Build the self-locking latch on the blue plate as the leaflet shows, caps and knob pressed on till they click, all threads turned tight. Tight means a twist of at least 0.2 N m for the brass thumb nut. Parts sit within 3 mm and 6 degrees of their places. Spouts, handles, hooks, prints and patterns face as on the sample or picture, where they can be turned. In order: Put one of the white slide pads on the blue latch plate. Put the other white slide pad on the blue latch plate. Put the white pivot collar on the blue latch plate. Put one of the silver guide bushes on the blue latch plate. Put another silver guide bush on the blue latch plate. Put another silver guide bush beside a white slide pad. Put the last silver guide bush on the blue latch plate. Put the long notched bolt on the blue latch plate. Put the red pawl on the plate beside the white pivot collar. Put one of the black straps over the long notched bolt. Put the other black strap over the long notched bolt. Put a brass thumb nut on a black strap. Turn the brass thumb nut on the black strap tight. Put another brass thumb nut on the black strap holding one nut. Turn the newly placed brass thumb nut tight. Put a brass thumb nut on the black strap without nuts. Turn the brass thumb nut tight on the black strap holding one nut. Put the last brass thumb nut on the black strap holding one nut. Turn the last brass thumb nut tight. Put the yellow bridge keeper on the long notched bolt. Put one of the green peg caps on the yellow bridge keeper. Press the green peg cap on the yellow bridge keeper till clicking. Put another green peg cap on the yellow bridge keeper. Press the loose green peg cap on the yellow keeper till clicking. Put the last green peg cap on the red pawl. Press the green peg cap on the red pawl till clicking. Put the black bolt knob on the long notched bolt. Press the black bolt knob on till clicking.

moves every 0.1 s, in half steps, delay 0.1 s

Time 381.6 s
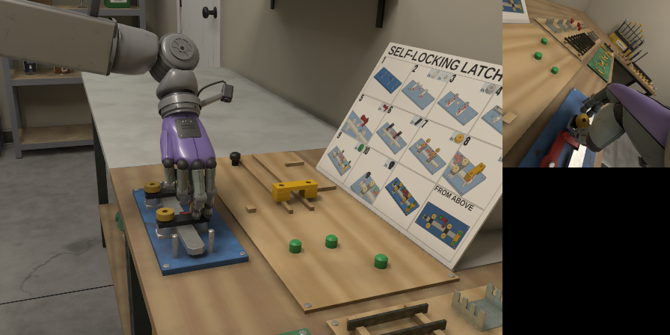C520 R480584429499600500551501414030t515525622i524570623m506570623r491531578l482531569e439527439

R497498500501382499500l500501501
R499496499501382499500
R497496497503386497500
R497496497503392497500
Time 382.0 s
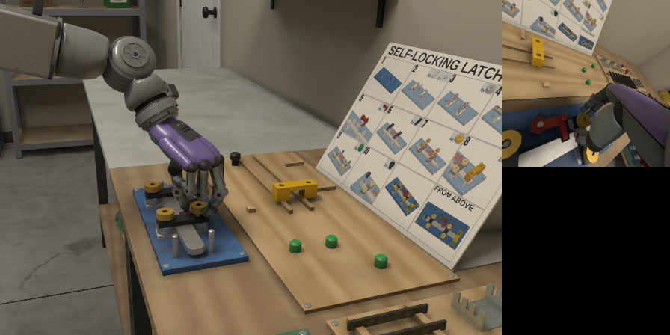C520 R480584429498600499597501475030t515525622i524570623m506570623r491531578l482532570e429526422

R498496496504398498500
R500496497503402500500
R501498499503400500500
R500498500503394500500
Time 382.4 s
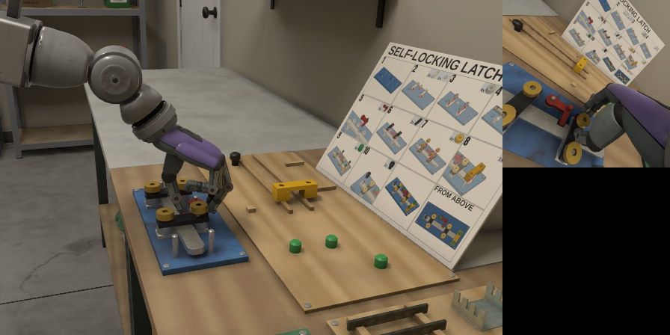C520 R479584429499600499594502534030t515525622i524570623m506570623r491531578l482532570e431526411

R501498499504386498500
R501496499504382501500
R499498499504382501500
R499498499503382503500
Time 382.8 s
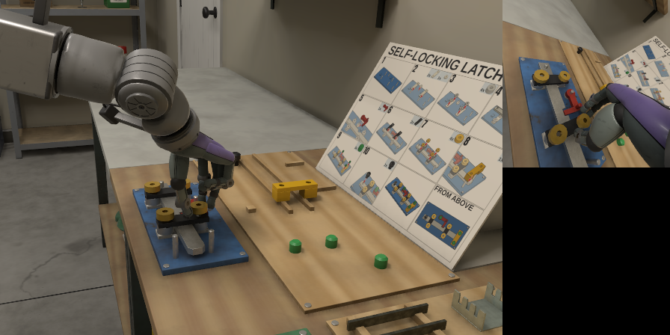C520 R480584429500600498538501593030t515525622i524570623m506570623r491531578l482532570e451527399

R499498499501382501500
R501498499501382501500
R500498497500382503500
R501498499500382503500
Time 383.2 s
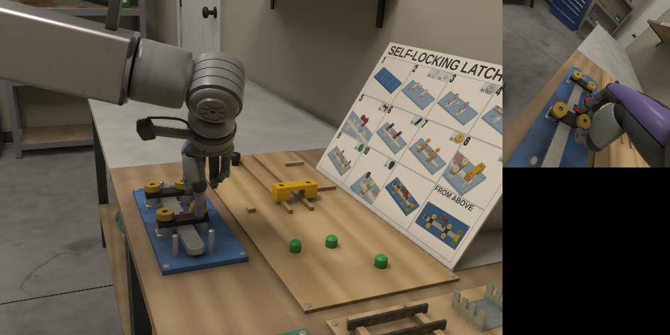C520 R480584429501600499470501595030t515525622i524570623m506570623r491531578l482532570e466528401

R500498500500382503500
R500498500500392503500
R500496500500404503500t500502500i500498500m500498500
R500496500499428501500t500505500i500495500m500495500
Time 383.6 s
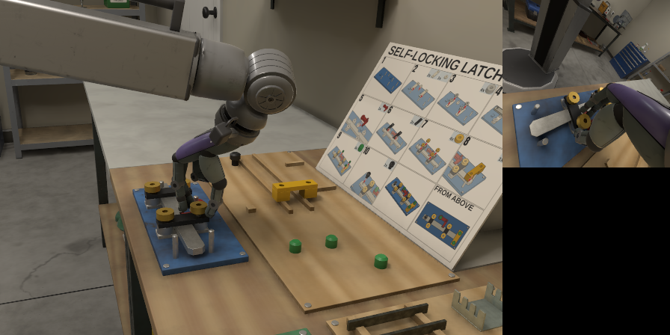C520 R480584429501600500412501548030t515525622i524570623m506570623r491531578l482532570e481528414

R499496499499452501500t500506500i500494500m500494500
R497498500499476501500t500505500i500494500m500494500
Rt500502499i500498499m500499499
Rt500507497i500498499m500498498r500499498l501500499
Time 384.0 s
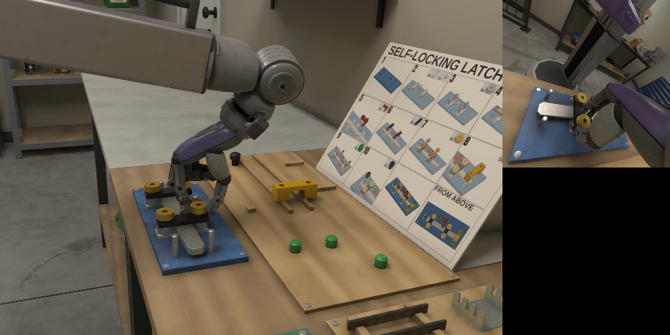C520 R480584429500600500401500512022t515528623i524565623m506565623r491531578l482532570e483528423

Rt500512496i499496499m500496498r501499496l502499496
Rt500513496i499495499m500495498
R499498499500504500500m500495498r500499496l502499496
R497498500500512500500r500499496l501499496
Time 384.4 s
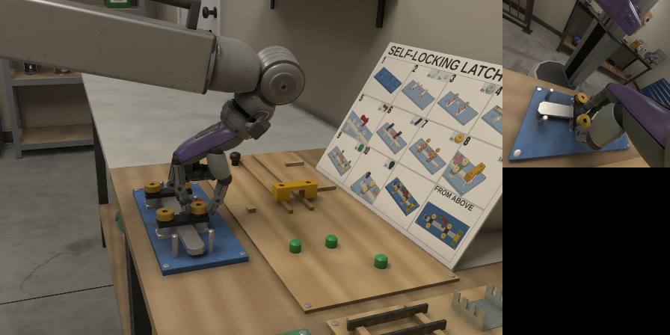C520 R480584429500600500401500512020t515529622i524564623m506564622r492531575l483531566e484529423

R497498500500530500500r500499496
R497498500500554500500r500499496l501499496
R497498500500578500500r500499496l501500496
R497498500500600500500t502510497i499497499m500496499r500499496
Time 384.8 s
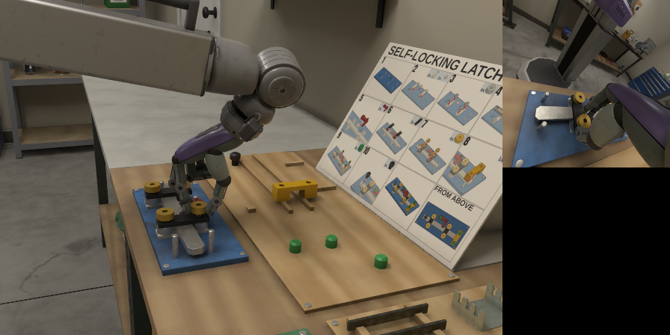C520 R480584429500600500405500530020t515529622i524563623m506564622r492530572l483530563e483529419

R497498500501612499500t502512497i499496499m500495499r500499496l500500498
R497498500501618499500r500499496l500500498
R497498500501618499500r500500496
R497498500501618499500t502512496r500500496l500501499
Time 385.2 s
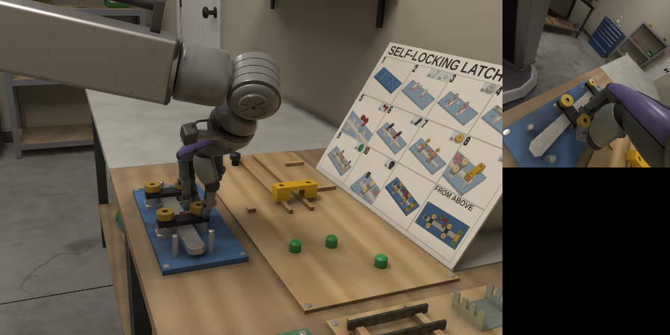C520 R480584429500600499457500590020t515529622i523563623m507564623r492528567l483530558e468528401

R497498500500618497500
R497498500500618497500
R499498499500618497500
R499498499500618497500m499494498r500501498l501500500
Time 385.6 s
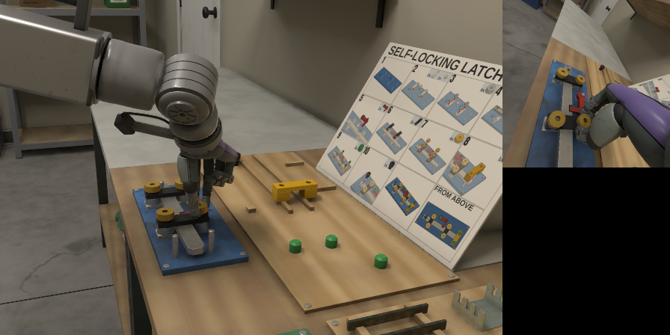C520 R480584429499600499524501597019t515529622i523563623m507564623r492528565l483531557e453528399

R499498499499616499500
R499498499499608499500
R499498499497602497500
R497498500497598497500
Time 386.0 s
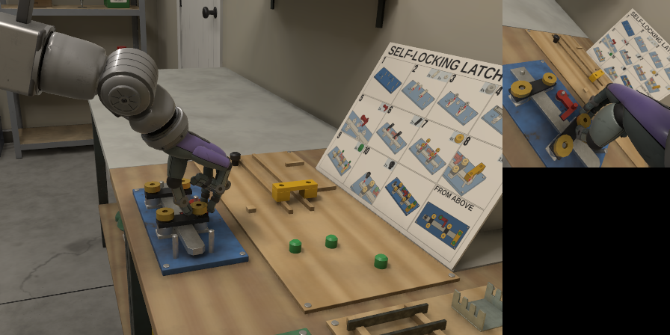C520 R480584429498600500589501546019t515530621i523564623m506565623r492529564l483531556e433527409

R500498500497598497500
R500498500497602497500t501510497i499493498
R499498499496610499500
R500498497497618500500
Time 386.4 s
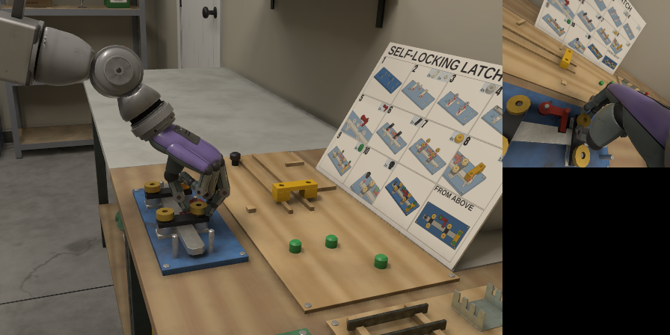C520 R480584429499600501599501490019t515530621i524565623m506565623r492529564l483531556e429527420

R500498497497620500500
R500498497497620500500
R500498497497618500500
R500498497497618500500
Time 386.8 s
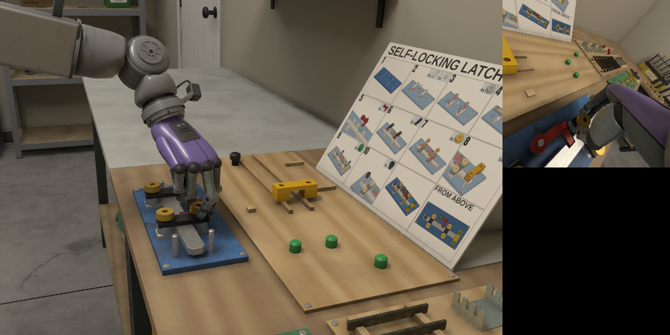C520 R480584429500600501563501423019t516530622i524564623m506564623r492529564l483531556e437527437

R500498497499618501500
R498498496499618501500
R497498497500618503500
R497498497500612503500
